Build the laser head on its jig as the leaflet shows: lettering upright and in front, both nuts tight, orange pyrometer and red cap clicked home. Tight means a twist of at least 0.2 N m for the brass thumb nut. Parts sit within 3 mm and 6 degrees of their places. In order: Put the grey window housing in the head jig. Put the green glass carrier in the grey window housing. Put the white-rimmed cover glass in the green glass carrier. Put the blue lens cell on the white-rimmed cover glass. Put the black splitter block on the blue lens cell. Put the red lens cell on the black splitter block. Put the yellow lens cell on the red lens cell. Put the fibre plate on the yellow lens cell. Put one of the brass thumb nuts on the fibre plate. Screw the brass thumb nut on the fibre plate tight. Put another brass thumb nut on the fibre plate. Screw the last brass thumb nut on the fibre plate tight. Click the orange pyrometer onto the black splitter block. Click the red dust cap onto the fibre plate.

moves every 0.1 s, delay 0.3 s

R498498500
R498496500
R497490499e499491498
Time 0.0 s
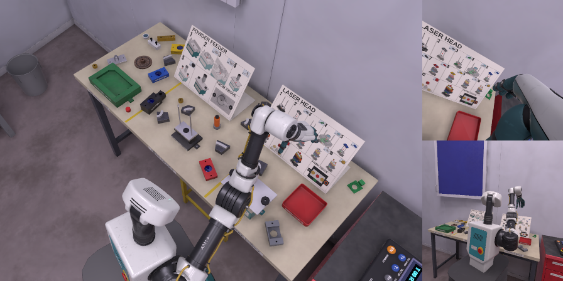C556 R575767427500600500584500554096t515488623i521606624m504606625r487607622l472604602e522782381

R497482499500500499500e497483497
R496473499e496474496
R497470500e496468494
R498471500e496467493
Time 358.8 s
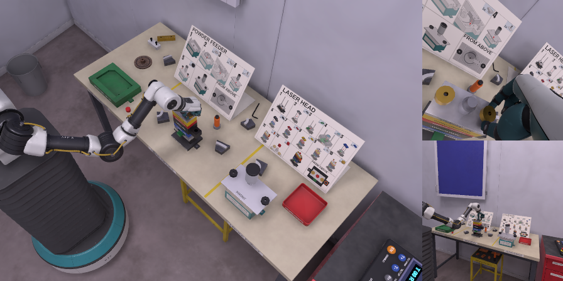C556 R481819496500600500580500560010t515530625i515566626m507544570r490542562l479541555e401812451

Rt486502500i512497500
Rt484507500i516493500
Rt489509499i511492499
Rt498510499i503491498
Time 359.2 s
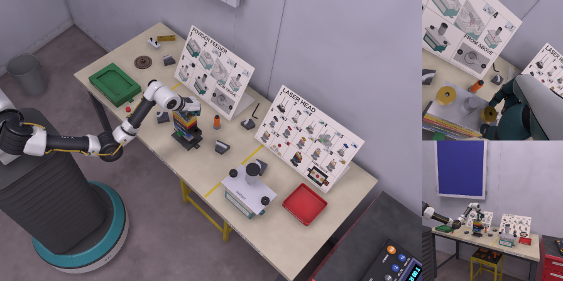C556 R480819496500600500580500560016t509526625i520569626m507544570r490542562l479541555e401812451

Rt507512499i496489497
Rt510513499i493487497
Rt511507500i494490498
Ri494491497
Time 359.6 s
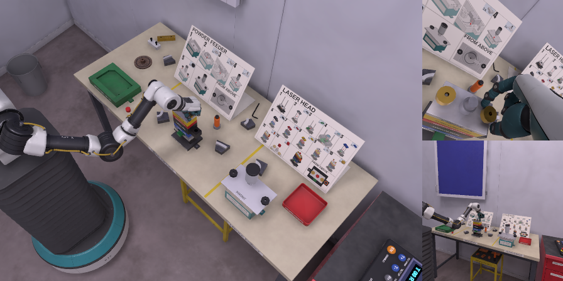C556 R481819496500600500580500560003t500535624i531561625m507544570r490542562l479541555e401812451

Rt511507499i494491497
Rt511508498i493490496
Rt511508497i493490496
Rt512509496i493489495
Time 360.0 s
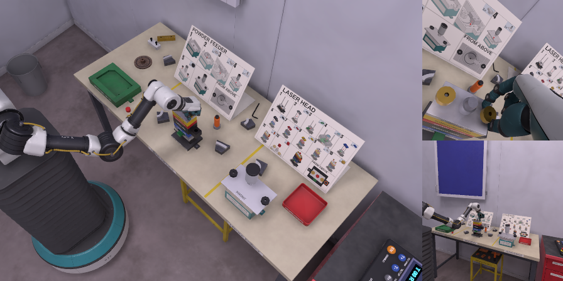C556 R481818496500600500580500560003t504535625i528561626m507544570r490542562l479541555e401812451

Rt511511496i494489496
Rt510512496i495488496
Rt508513496
Rt503499500i497501500
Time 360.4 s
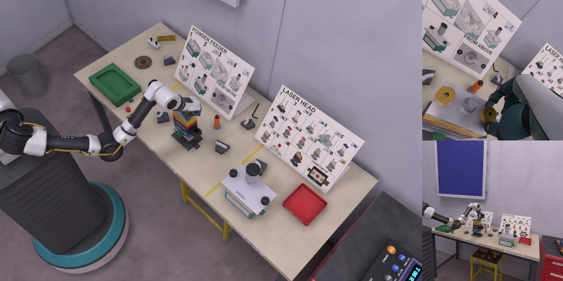C556 R481819496500600500580500560009t512531625i520565626m507544570r490542562l479541555e401812451

Rt501495500i498504500
Ri499505500
Rt496496500i504503500
Rt489500500i511499500
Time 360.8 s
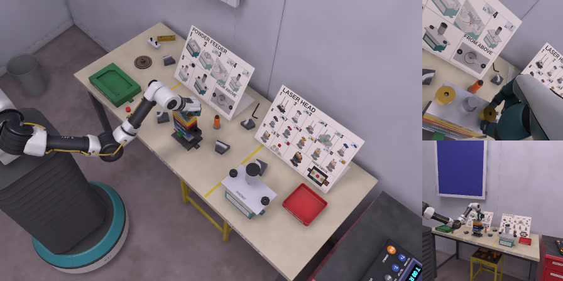C556 R481819496500600500580500560012t516529625i515567626m507544570r490542562l479541555e401812451

Rt484505500i515495500
Rt485508500i514492500
Rt493510499i506491499
Rt503512499i498489498
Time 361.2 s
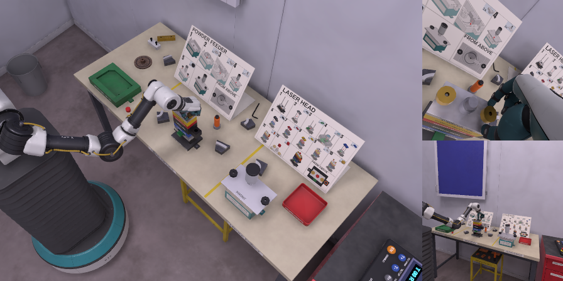C556 R480819496500600500580500560015t507526625i525568626m507544570r490542562l479541555e401812451

Rt510513499i493487497
Rt511507500
Rt510506499i494491497
Rt511506499
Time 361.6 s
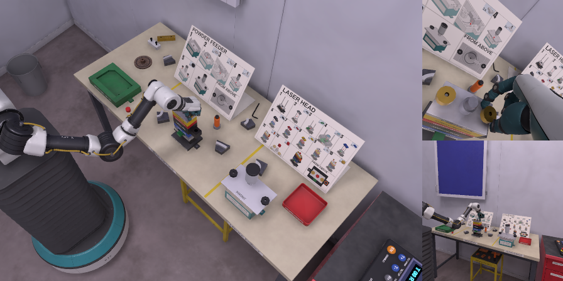C556 R481819496500600500580500560000t501537625i530560625m507544570r490542562l479541555e401812451

Rt511506498i493492496
Rt512507498i493491496
Rt513508497i493491496
Rt512510497i493490496
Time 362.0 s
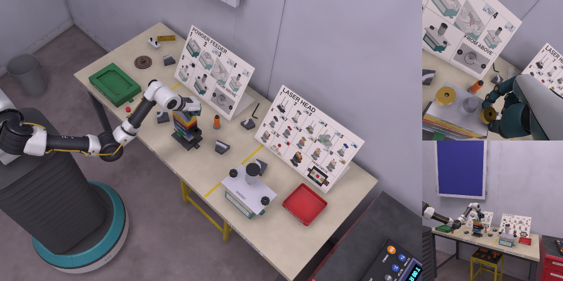C556 R481819496500600500580500560002t503535625i528560626m507544570r490542562l479541555e401812451

Rt511512496i494489496
Rt510513496
Rt505500500i497500500
Rt503497500i499503500
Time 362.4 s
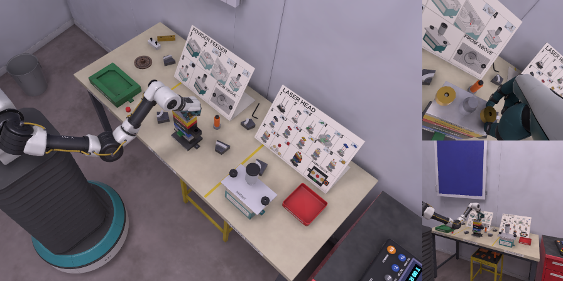C556 R481819496500600500580500560009t512530625i518565626m507544570r490542562l479541555e401812451

Rt501496500i499504500
Rt498497499i501503499
Rt492499500i508501500
Rt486503500i514497500
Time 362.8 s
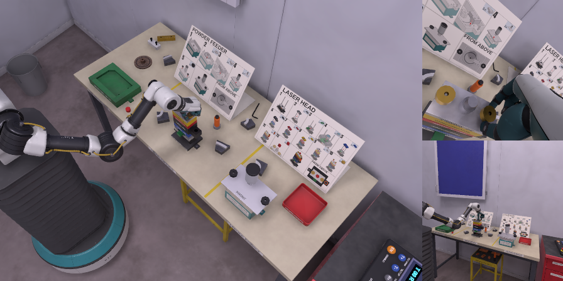C556 R481819496500600500580500560014t516527625i515568626m507544570r490542562l479541555e401812451

Rt484507500i515493500
Rt490509500i509492500
Rt499511499i501490499
Rt508513499i495488498
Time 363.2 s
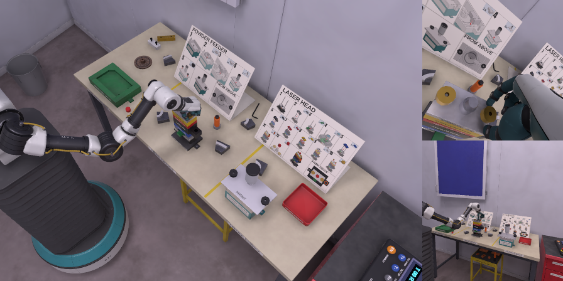C556 R480819496500600500580500560014t506527625i525568626m507544570r490542562l479541555e401812451

Rt511513498i493487496
Rt511507500i494490497
Rt511506499i494490496
Rt511506498i493491496
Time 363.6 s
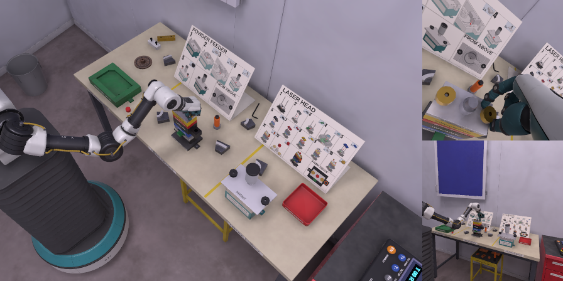C556 R481819496500600500580500560001t501537625i530560626m507544570r490542562l479541555e401812451

Rt512507498i493490496
Rt513508497i493490496
Rt513509497i494489496
Rt512511497i494488496
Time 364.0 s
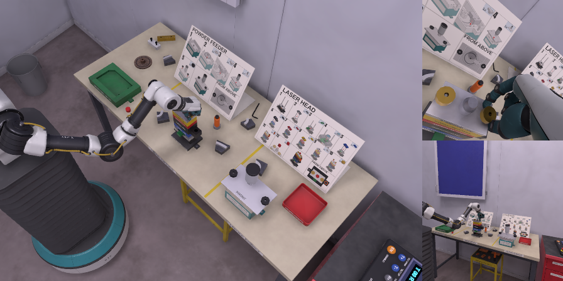C556 R481819496500600500580500560005t504534625i525563626m507544570r490542562l479541555e401812451

Rt511512496i495487496
hold
Rt503498500i498501500
Rt501495500i499504500
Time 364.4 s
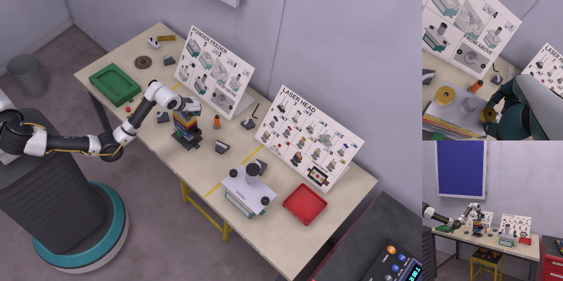C556 R481819496500600500580500560009t512531625i518566626m507544570r490542562l479541555e401812451

Rt499495500i500504500
Rt494497500i505502500
Rt488501500i512498500
Rt484506500i515494500
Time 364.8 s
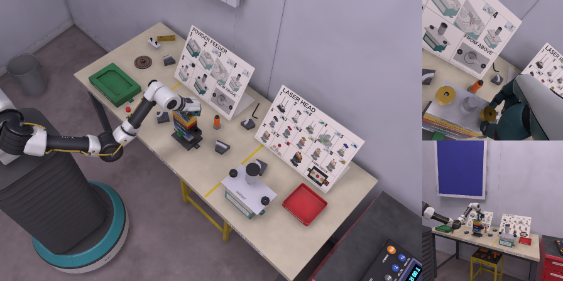C556 R480819496500600500580500560015t516527625i514569626m507544570r490542562l479541555e401812451

Rt487509499i512492499
Rt495510500i504491499
Rt505512499i497489498
Rt510513499i493487497
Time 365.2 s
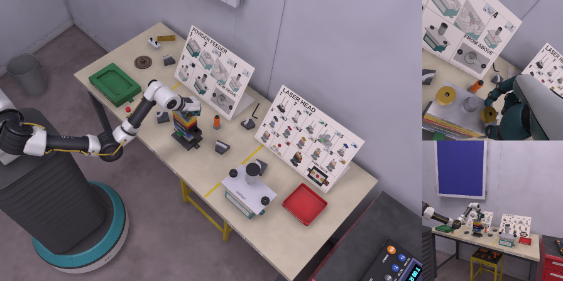C556 R480819496500600500580500560009t500530625i530564626m507544570r490542562l479541555e401812451

Rt511507499i494490497
Rt511506499
Ri494492497
Rt511507498i494491496
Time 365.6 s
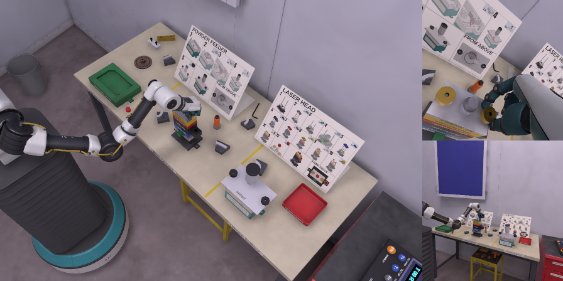C556 R481819496500600500580500560000t501537625i529560626m507544570r490542562l479541555e401812451

Rt512508498i493491496
Rt512509497i493490496
Rt512510496i493489496
Rt511512496i495488496
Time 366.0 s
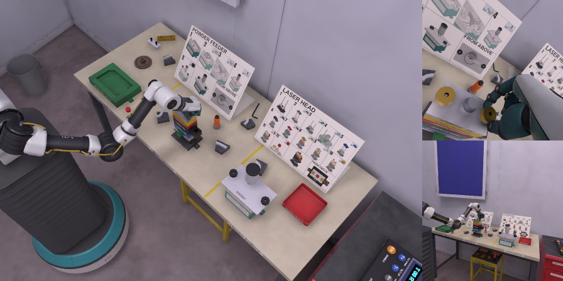C556 R481819496500600500580500560005t506534625i525563626m507544570r490542562l479541555e401812451

Rt509513496
Rt504499500i498501500
Rt503496500i498504500
R498498500t502495500i498505500
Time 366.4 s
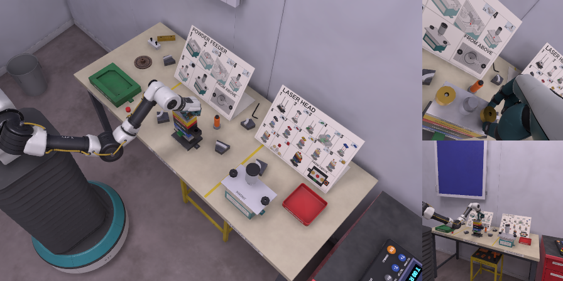C556 R481819496500600500580500560009t513530625i517565626m507544570r490542562l479541555e401812451

Rt497496500i502503500
Rt490500500i509500500
Rt485505500i515495500
Rt485508499i515493499
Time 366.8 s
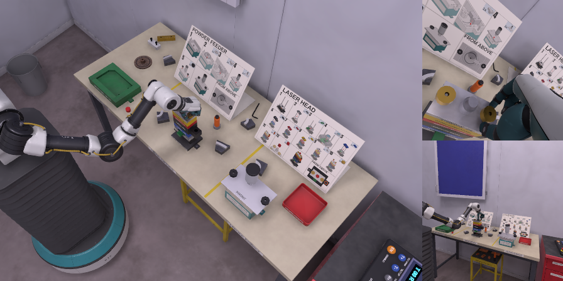C556 R480819496500600500580500560015t516526625i514569626m507544570r490542562l479541555e401812451

Rt492509499i508492499
Rt501511499i499490498
Rt509512499i494487497
Rt510512499i493487497
